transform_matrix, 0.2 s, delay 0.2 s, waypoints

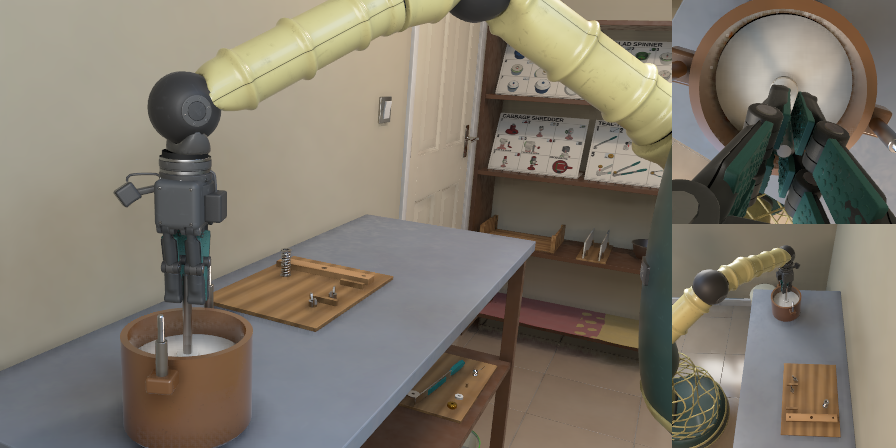R 769 283 189, 0 0 -100, 24 -97 0, 5. Base. Camera 338 980 484, 31 -92 -24, -94 -33 4
matrix: 0.971 0.239 0.000 0.769 0.239 -0.971 0.000 0.283 0.000 0.000 -1.000 0.189; gripper: 0.005
base: 0.000 0.000 0.000

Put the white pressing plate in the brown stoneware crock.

matrix: 0.975 0.224 -0.001 0.769 0.224 -0.975 0.004 0.283 0.000 -0.004 -1.000 0.190; gripper: 0.045
